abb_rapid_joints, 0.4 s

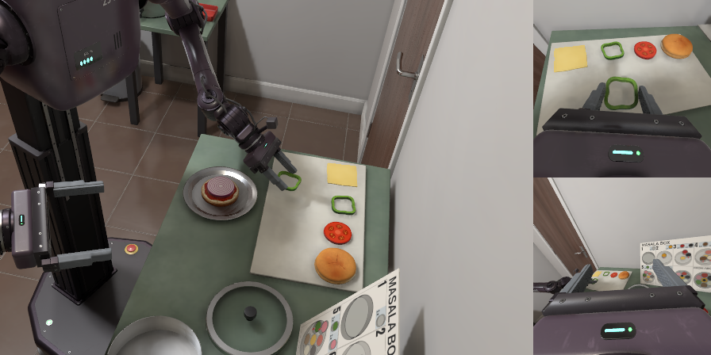R joints -25 37 49 124 -64 31 -120, 425 -292 413, 63 77 -7, 75 -63 -19, 110. L joints -24 43 -26 112 27 -36 -142, 449 290 73, 78 14 -61, 18 -98 0, 60. Torso joints 838. Base. Camera 893 -634 1053, -34 63 -70, 83 55 9
T_ROB_R: MoveAbsJ [-25.4,37.4,48.6,123.5,-63.9,30.7,-119.8], vmax, fine, tool0;
T_ROB_R: g_MoveTo 110.0;
T_ROB_L: MoveAbsJ [-23.7,42.6,-26.1,111.9,27.1,-36.1,-141.8], vmax, fine, tool0;
T_ROB_L: g_MoveTo 59.5;
Set_torso [838.4];
Set_base [0.0,0.0,0.0];

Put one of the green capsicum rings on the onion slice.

T_ROB_R: MoveAbsJ [-25.4,37.5,48.6,123.5,-63.9,30.7,-119.8], vmax, fine, tool0;
T_ROB_L: MoveAbsJ [-32.2,42.6,-34.7,122.0,41.9,-34.5,-154.4], vmax, fine, tool0;
T_ROB_L: g_MoveTo 57.5;
